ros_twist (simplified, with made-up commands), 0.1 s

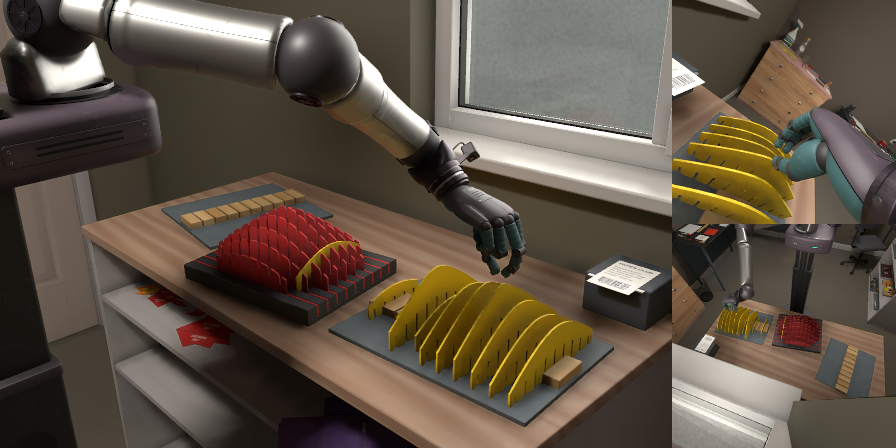R 551 -348 158, 1 -24 -97, 5 -97 24, 10, tips 15 34 125, 23 59 125, 6 59 125, -10 40 66, -21 39 60. Base. Camera -290 -931 632, 61 70 -37, 74 -67 -4

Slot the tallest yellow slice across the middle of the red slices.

twist: {linear: {x: 0.000, y: 0.000, z: 0.000}, angular: {x: 0.00, y: 0.00, z: 0.00}}
gripper: {position: 0.010}
thumb: {thumb_x: 0.000, thumb_y: 0.000, thumb_z: 0.000}
index: {index_x: 0.000, index_y: 0.000, index_z: 0.000}
middle: {middle_x: 0.000, middle_y: 0.000, middle_z: 0.000}
ring: {ring_x: 0.000, ring_y: 0.000, ring_z: 0.000}
little: {little_x: 0.000, little_y: 0.000, little_z: 0.000}
cmd_vel: {linear: {x: 0.000, y: 0.000}, angular: {z: 0.00}}
